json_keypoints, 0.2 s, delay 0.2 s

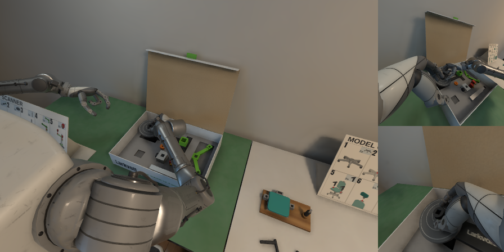R 640 102 902, -20 74 -64, 97 23 -4, 25, tips 14 22 133, 17 80 135, 7 47 73, -11 44 66. L 497 260 1077, -20 -70 -68, -96 28 0, 50, tips 13 -18 134, 25 -84 135, 7 -84 135, -11 -43 72. Base. Camera 19 -368 1678, 65 26 -72, 39 -92 2
{"right": {"points": [663.3, 13.2, 979.5, 617.9, 97.0, 903.2, 661.8, 107.2, 901.6], "thumb": [14.0, 22.2, 133.5], "index": [17.5, 79.7, 135.2], "middle": [6.9, 47.4, 73.4], "ring": [-10.8, 44.3, 65.5]}, "left": {"points": [521.4, 344.5, 1158.8, 463.4, 270.1, 1076.8, 530.3, 250.7, 1076.7], "thumb": [13.2, -17.8, 133.7], "index": [25.4, -83.5, 135.3], "middle": [6.6, -83.9, 135.4], "ring": [-10.7, -43.5, 71.6]}, "base": [0.0, 0.0, 0.000]}

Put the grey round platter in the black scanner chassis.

{"right": {"points": [658.4, 7.1, 996.6, 613.5, 91.0, 920.3, 656.3, 100.9, 918.7], "thumb": [14.4, 23.7, 133.7], "index": [16.4, 75.7, 135.3], "middle": [6.9, 47.2, 80.5], "ring": [-10.8, 43.8, 70.9]}, "left": {"points": [521.3, 344.4, 1158.8, 463.5, 270.0, 1076.8, 530.1, 250.7, 1076.7], "thumb": [13.2, -17.8, 133.6], "index": [25.7, -83.6, 135.2], "middle": [6.6, -84.1, 135.4], "ring": [-10.7, -43.8, 71.6]}}
